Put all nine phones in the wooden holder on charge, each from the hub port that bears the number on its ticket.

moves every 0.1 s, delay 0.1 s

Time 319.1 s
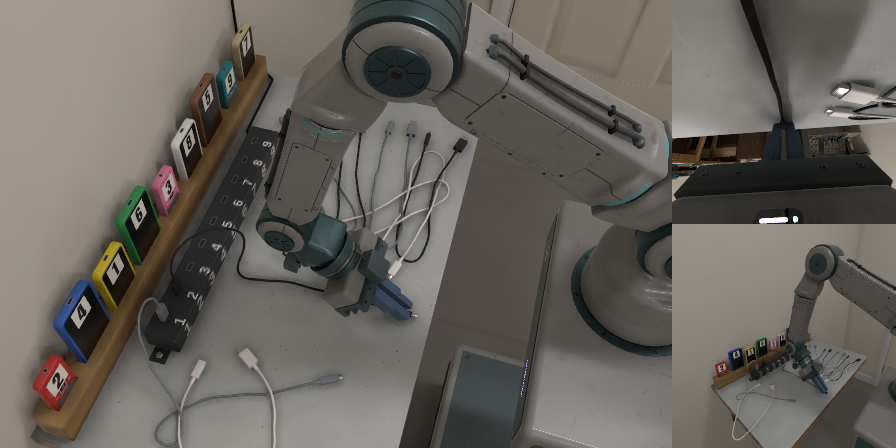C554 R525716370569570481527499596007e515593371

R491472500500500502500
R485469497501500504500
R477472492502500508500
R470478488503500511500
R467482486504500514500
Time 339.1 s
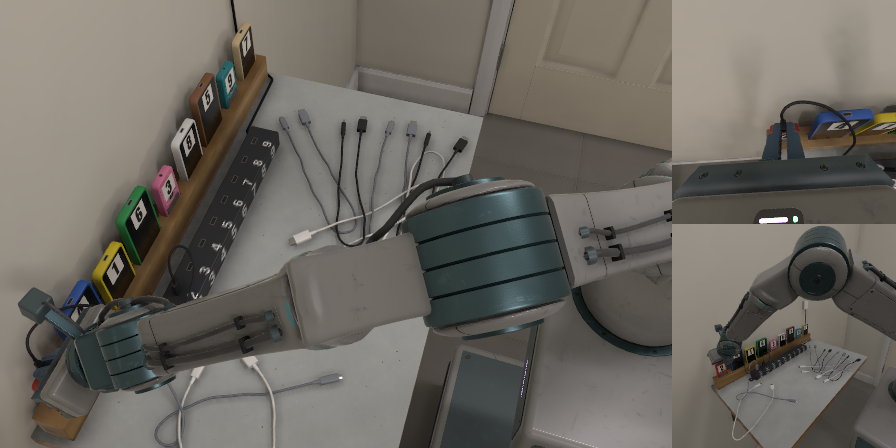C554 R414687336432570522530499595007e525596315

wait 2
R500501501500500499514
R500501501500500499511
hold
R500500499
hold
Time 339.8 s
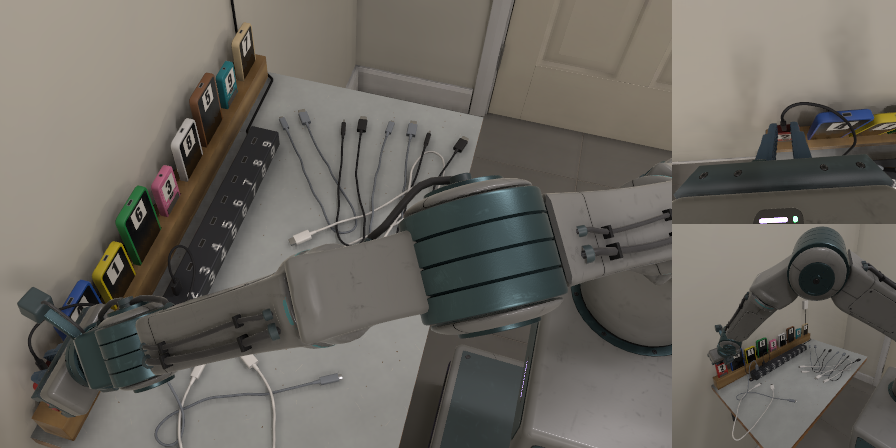C554 R414688336433570523531499595018e525596315

hold
hold
R507497498500500500505
R516493496500500500503
R525488494
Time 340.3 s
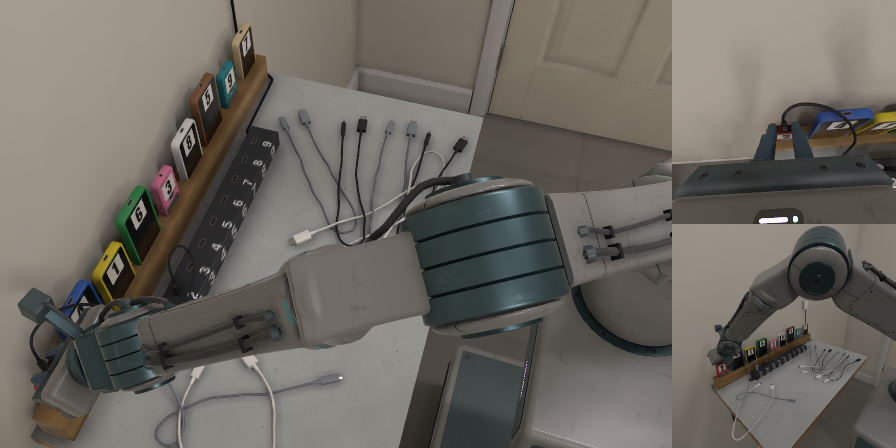C554 R415687335433571523530499595023e526595314

R531485494
R532482495
R531480495
R528481496
R524484497
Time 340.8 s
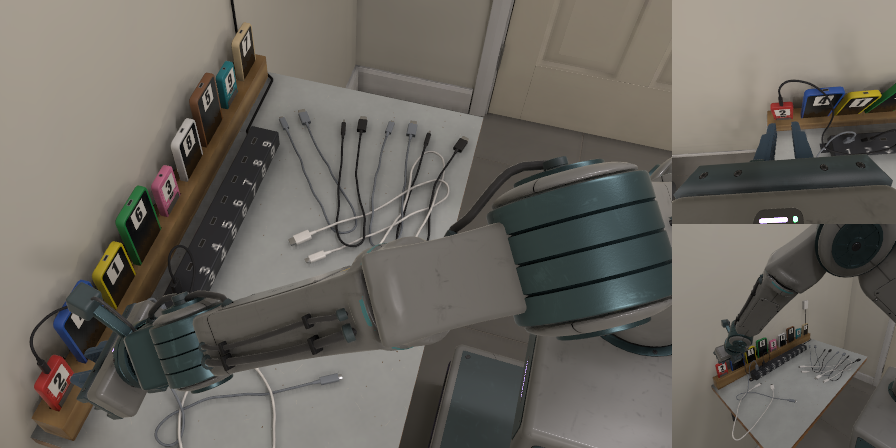C554 R430679332432570522530499595021e539585309

R517488498
R510492499
R505497500500500500500
hold
hold
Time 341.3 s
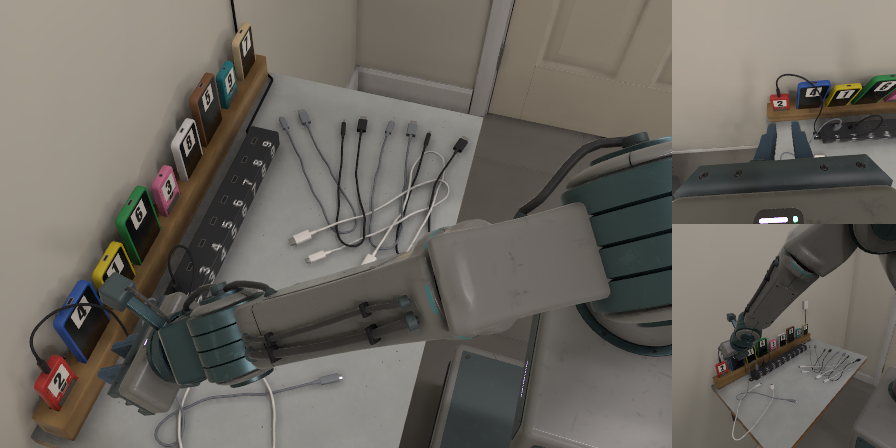C554 R439673331432570522530499595021e548579308

hold
R501500500502498499504
R503501501505495497500
R506502502508491495500
R507503503509489494500
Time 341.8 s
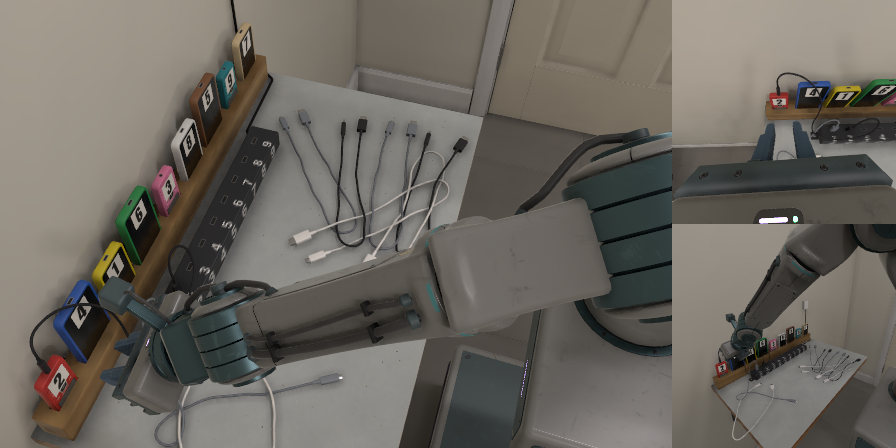C554 R440673331433571522525493597025e548578309

R508503504510488493500
R508503504510488493500
R508503504510489493500
R508503505511489493500
R508503505511488493500
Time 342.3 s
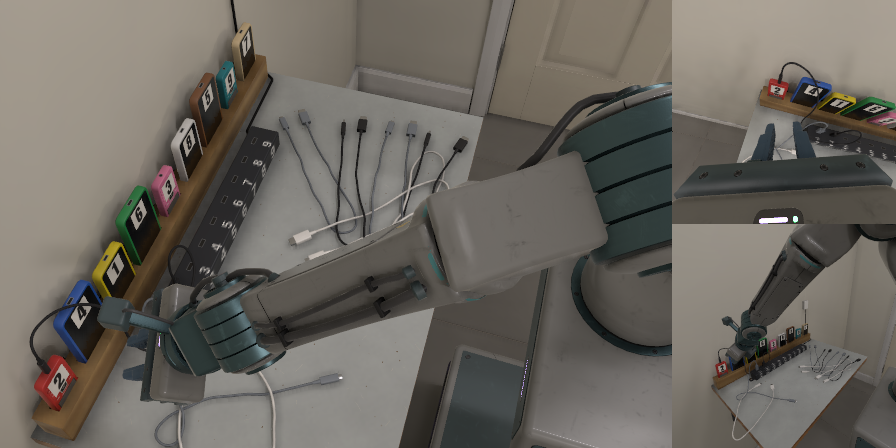C554 R444675333438575522502473596025e547575314

R508504504510488493504
R508504504510488493500
R508504505510489493500
R508503505510489493500
R508504505510488493500
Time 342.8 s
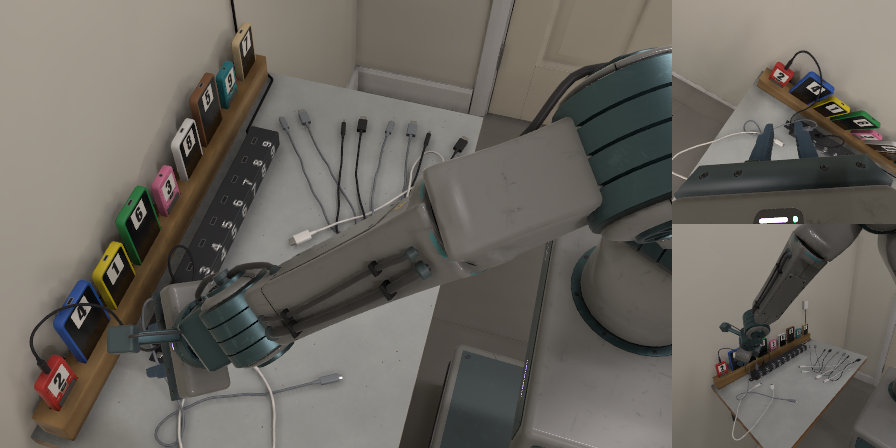C554 R448677336443579524476456587029e547573319

R508504505511488493500
R508503505511488493500
R508503504510488493500
R508503504510489493500
R508503505510489493500
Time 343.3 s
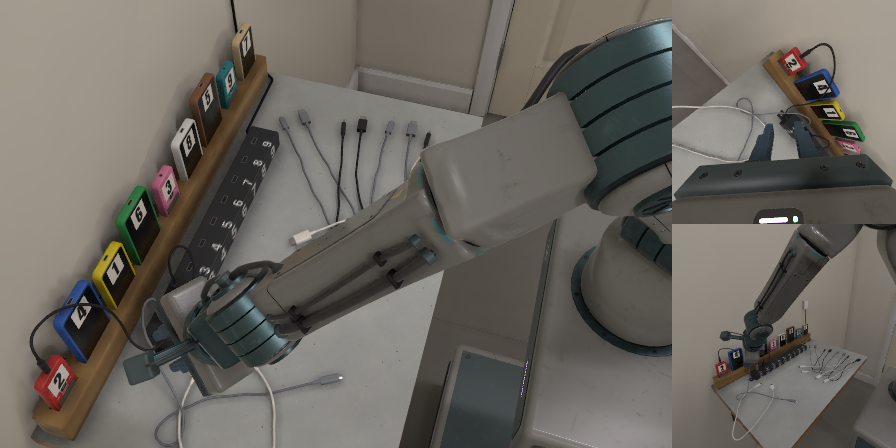C554 R452679338448581527452445568029e547571323

R508504505510488493504
R507504506510488493500
R507503505511489493500
R508503505511489493500
R508504504510488493500
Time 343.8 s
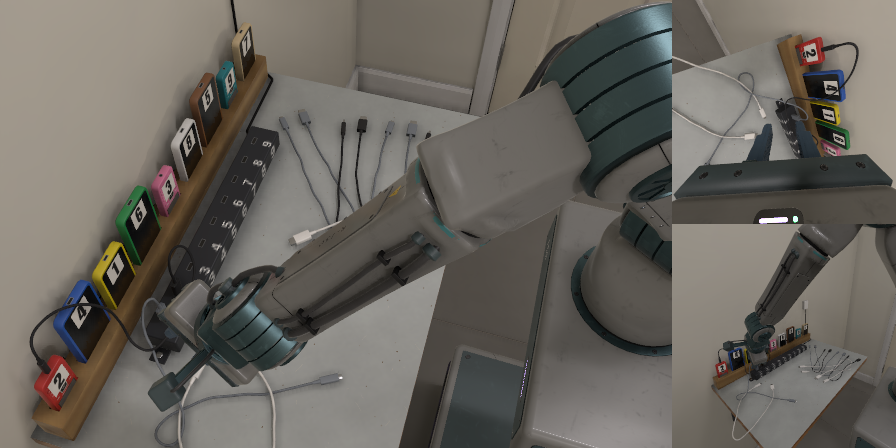C554 R456681341452581533431442544033e546570325

R507506505510488493500
R506508506511488493503
R506509506511488493500
R505509506510488493495
R505509506510489493500
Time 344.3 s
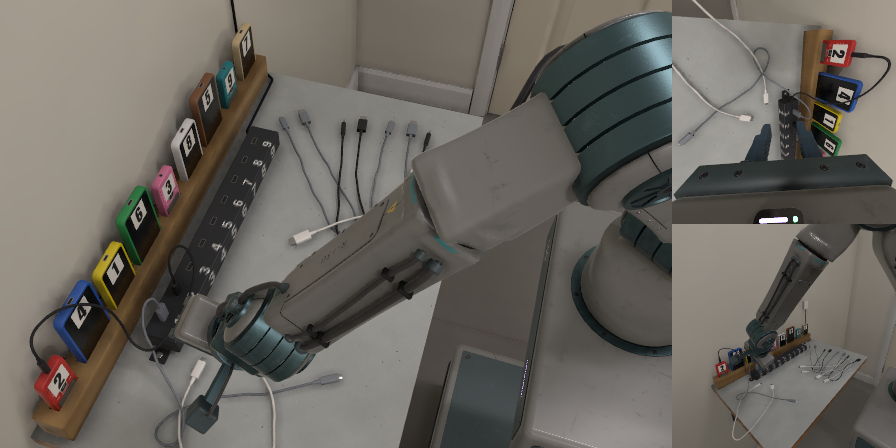C554 R460685343455581538417446515034e545571324

R505509506510489493500
R505509506510488494500
R506509507510488494500
R506509506511488493500
R505508506511489493500
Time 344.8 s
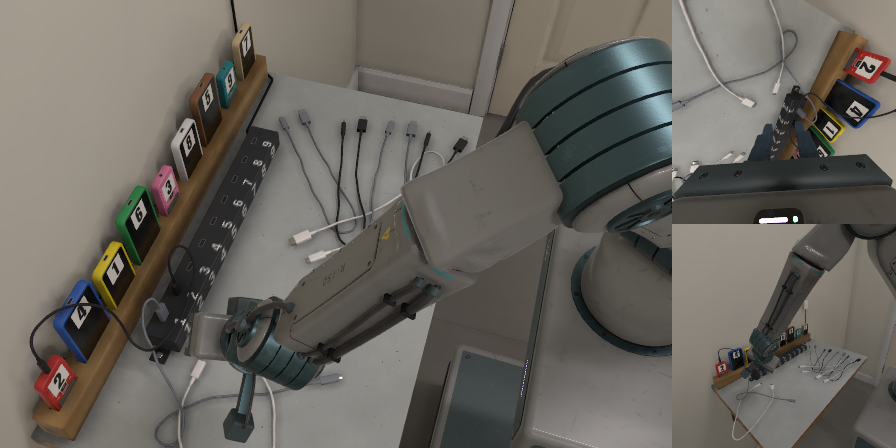C554 R463690347456579543411457486031e543574322

R505508505510489493500
R505508505510488493500
R506509505510488493500
R506509506511488493500
R505508506511488493500
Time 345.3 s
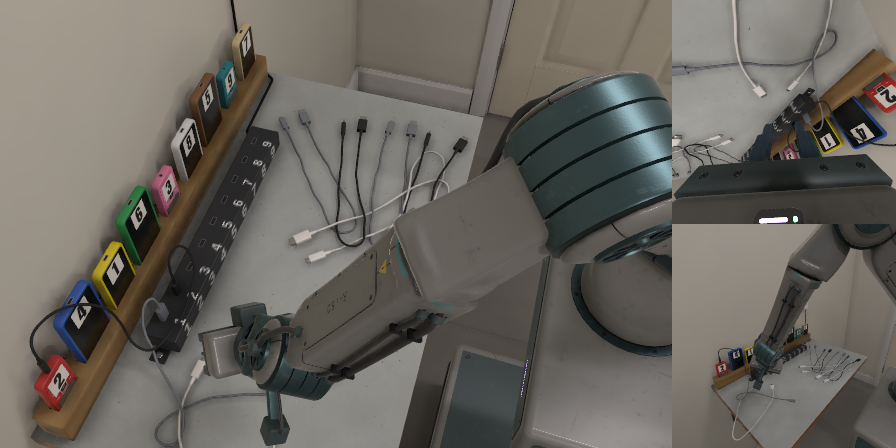C554 R465695349456575549412475459031e541577318

R505508506510488494500
R505510506510489494500
R505511505510489494500
R503513504508492495500
R502516503505495496500
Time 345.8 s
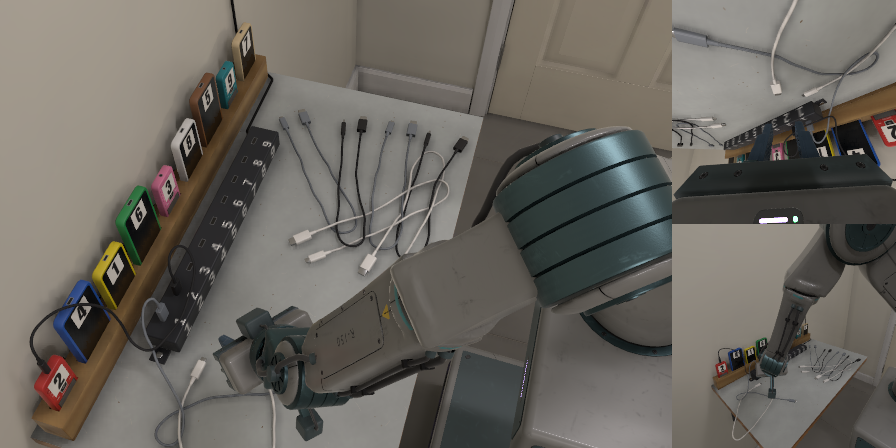C554 R468700352454571553421495438031e539582312

R501516501502497498500
R501513500501498499500
hold
R500502500
hold
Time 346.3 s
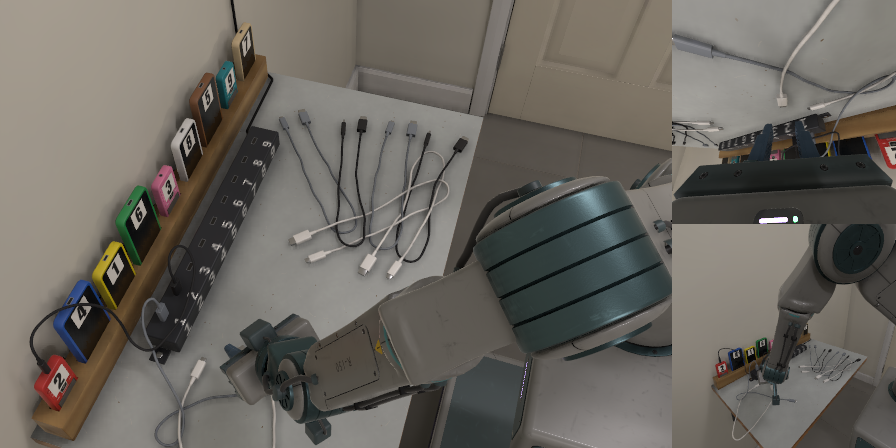C554 R469706353454570554424500435031e537588308

hold
R500508500500500501496
R500517500500501501495
R500521499
R501520499
R501512500
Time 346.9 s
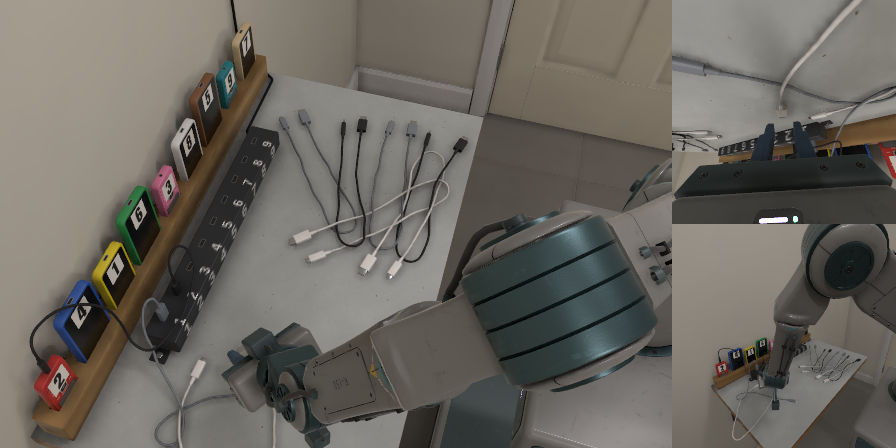C554 R468712353454570554423499436026e535594304

hold
hold
hold
R501502500500500500495
R502503500
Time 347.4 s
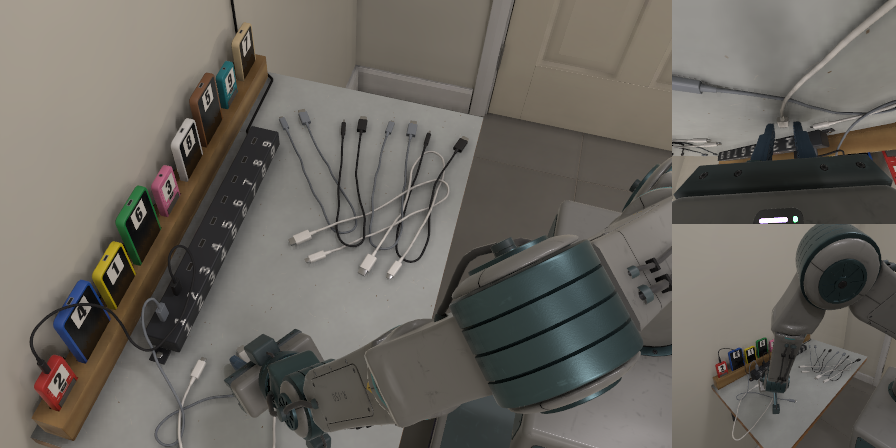C554 R469715352453570554423499436026e534597303

hold
R501501500
hold
hold
hold
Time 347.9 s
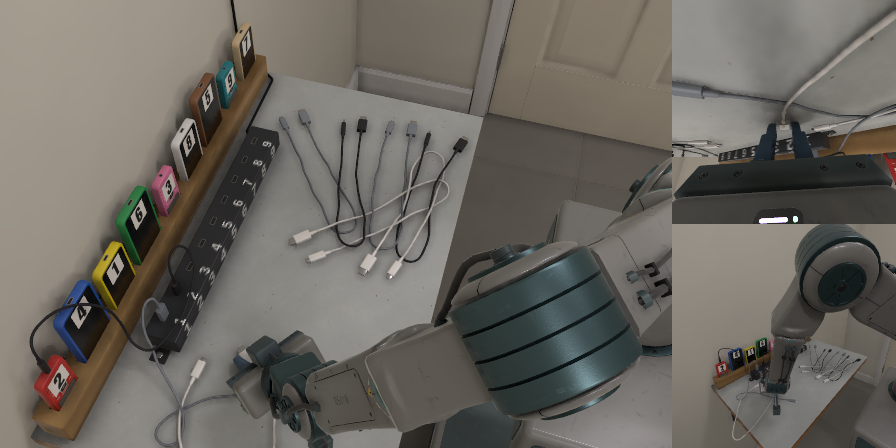C554 R469716352453570554423499436021e534598302

hold
R499501500500500500479
hold
R500500500
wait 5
R500491502498501501500
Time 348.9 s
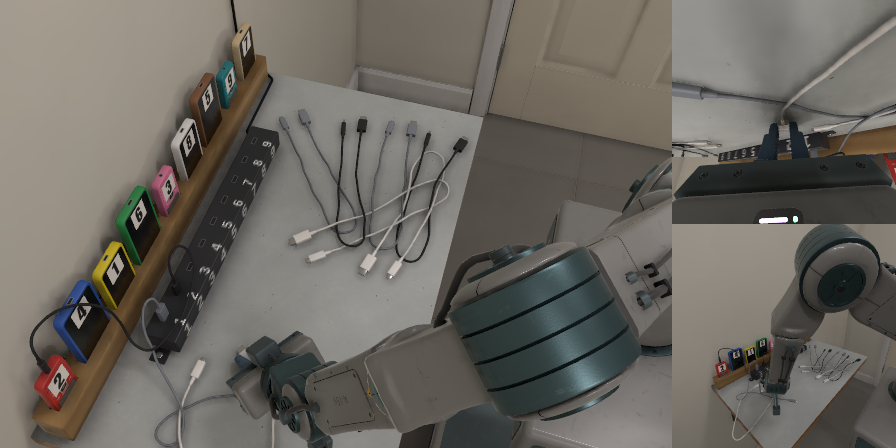C554 R469716352453570554423499436015e533598302

R500482503497503502500
R500475506495506503500
R499474507493508504500
R498481508492510505500
R499489509491511506500
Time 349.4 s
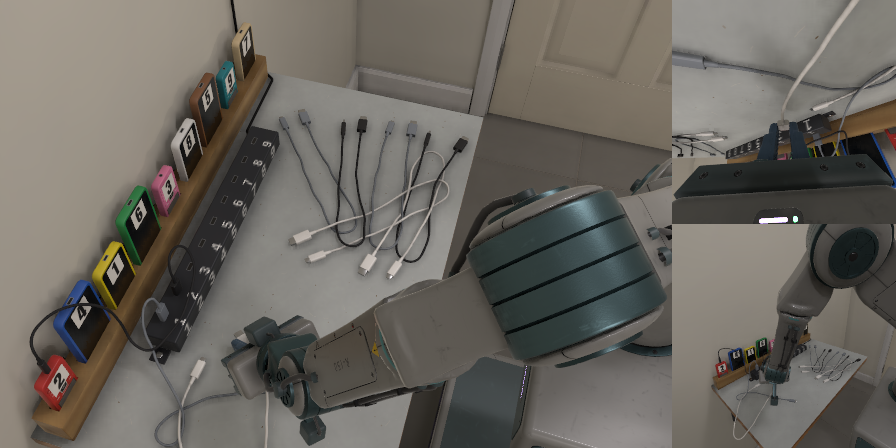C554 R469707354454572553419491442015e536588309

R498494510491512507500
R499495510490512507500
R499495509490512506500
R499495509490512506500
R499495509490511507500
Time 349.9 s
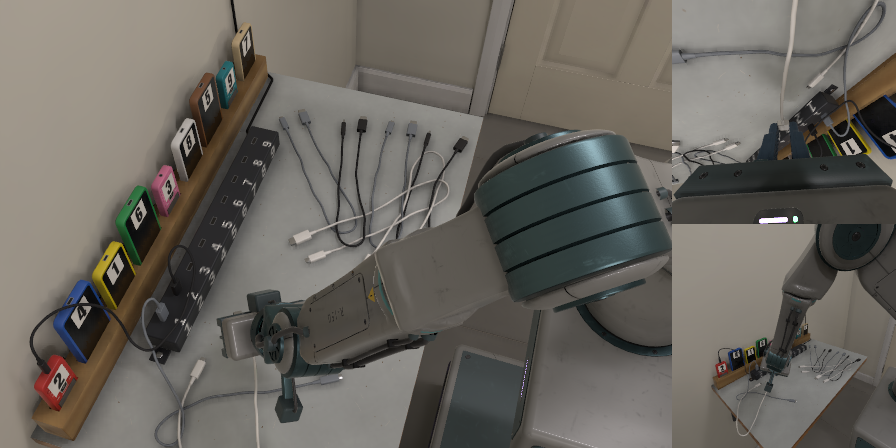C554 R468703359457576549411472465015e536583315

R499496509490512507500
R499496508490512506500
R499495509490512506500
R500495509490512507500
R500495508490511507500
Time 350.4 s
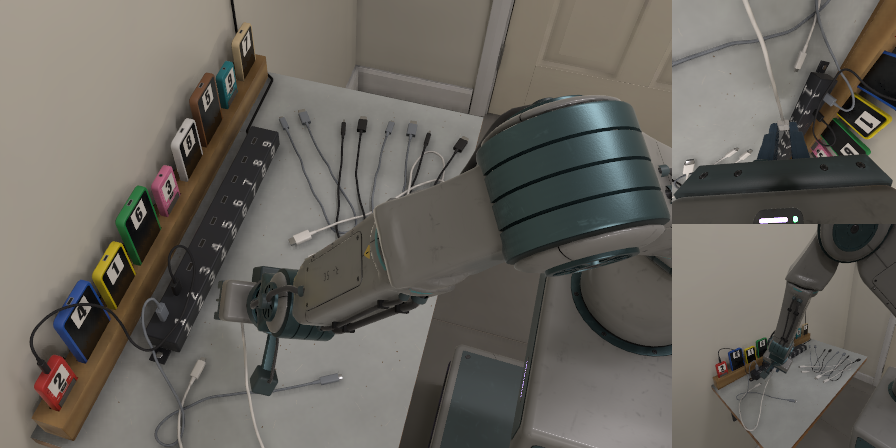C554 R467700364458579544410457492015e537581318

R499495509490511506500
R499495510490512506500
R499495510490512507500
R499495509491512507500
R498495508491512507500
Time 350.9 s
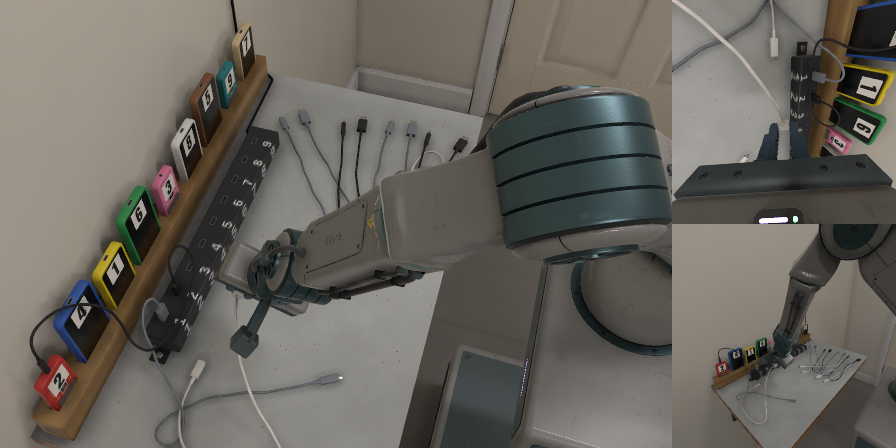C554 R467697370457582538418447521015e538580318

R498495510490512507500
R499495509490511506500
R499495509490511506500
R499496510490512507500
R498497510490512507500
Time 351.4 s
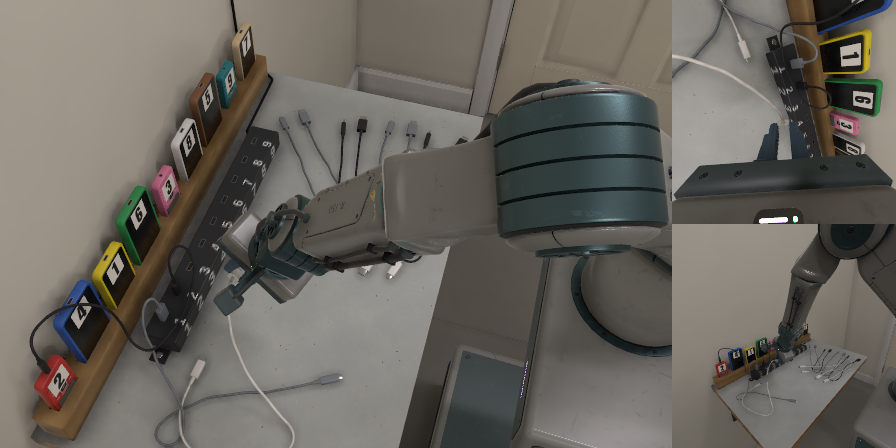C554 R466695374454583533433444548015e537579320

R496498509490512506500
R495500509490512506500
R494501509490511507500
R494502508490511507500
R494502509490512507500
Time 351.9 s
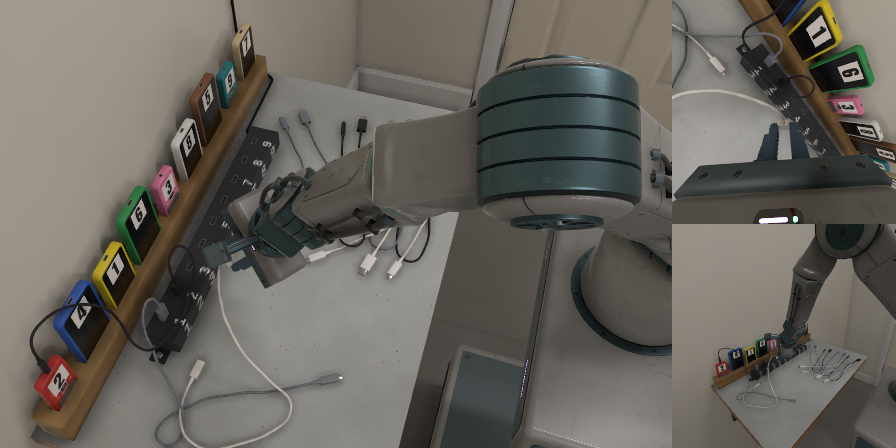C554 R464694380451582528453448571015e535579325

R494502509490512507500
R494501508490512507500e493503507
R495501509490512506500
R495501509490511506500
R494501510490511507500
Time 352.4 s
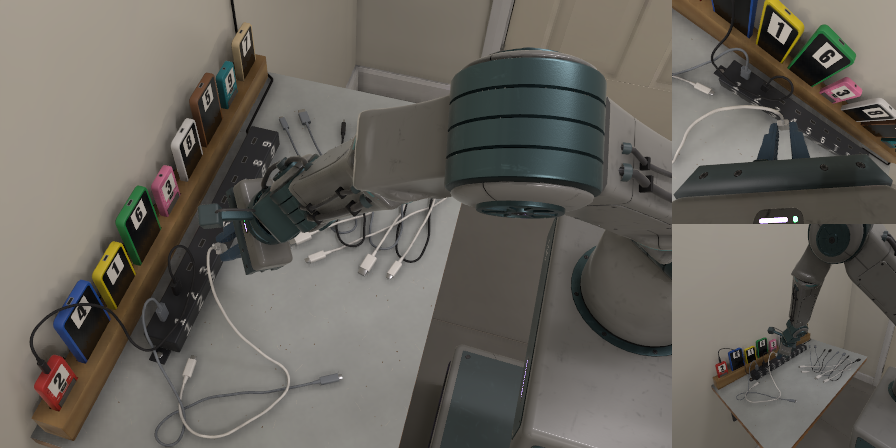C554 R461695384446581524478459588015e531580329

R494501509490512507500
R494502509490512507500
R494502510490512507500e493504507
R494501509490512507500
R494501509490511506500
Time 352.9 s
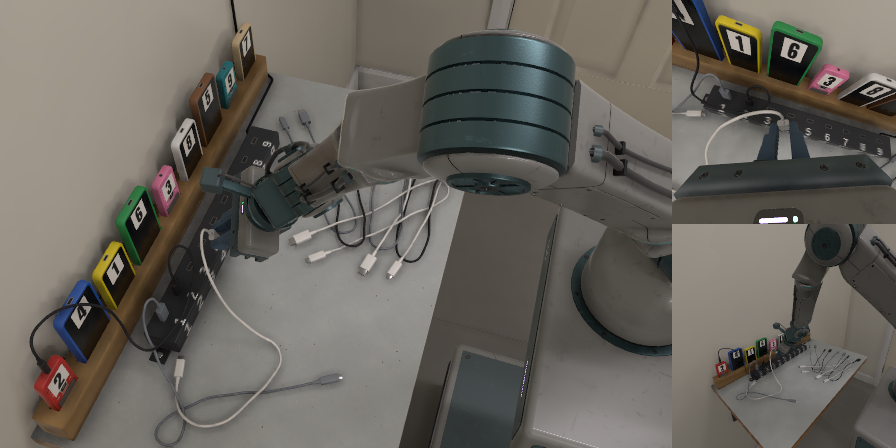C554 R458696390441578522503475597015e527582335

R494501510490511506500
R494502510490511506500
R493505508491511506500
R492509507494508505500
R491513506496505503500
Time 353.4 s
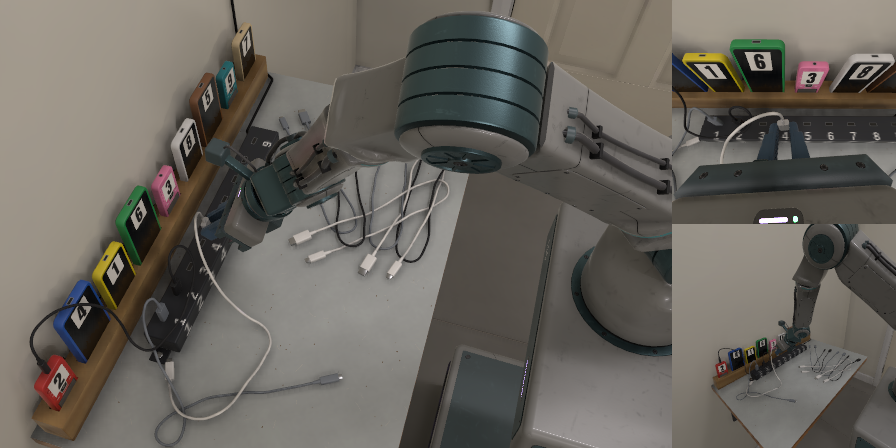C554 R455698394437575521526495596015e524584341

R492514504
R494511503e491513498
R497506501
hold
hold
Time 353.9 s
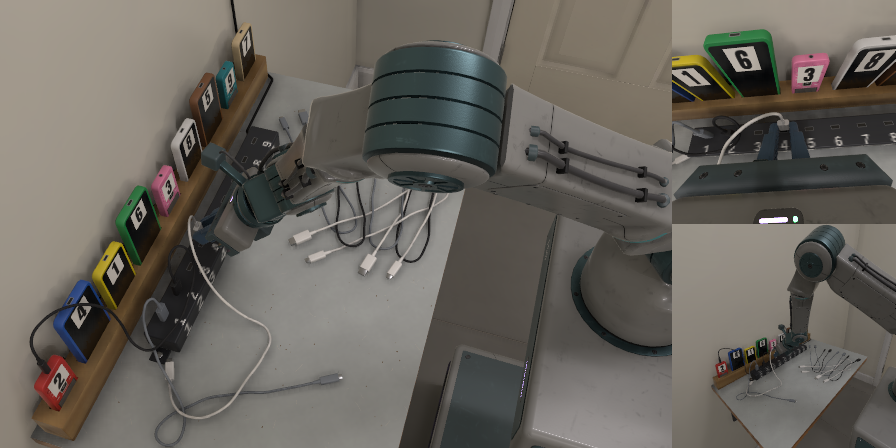C554 R451704396436574521530499595015e518590341

R501501500
R500503499
R500503499
R500502500
R500502500
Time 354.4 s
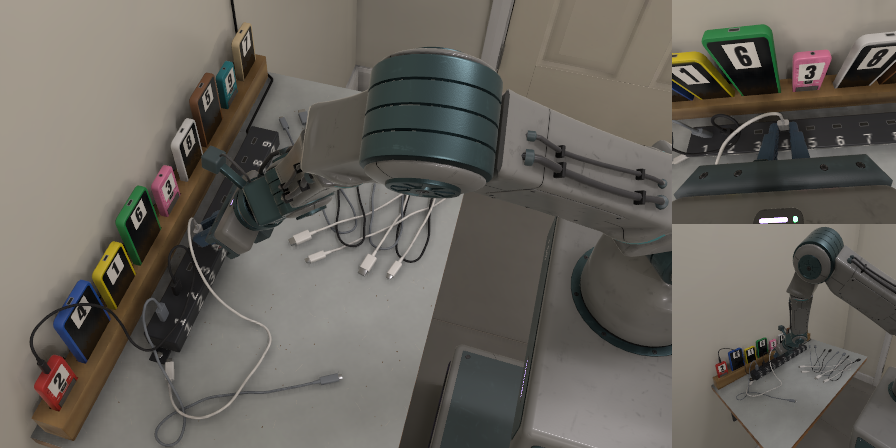C554 R451705396436574521530499595015e518591341

R500503500
R500504500
R500503500
R500503500
hold
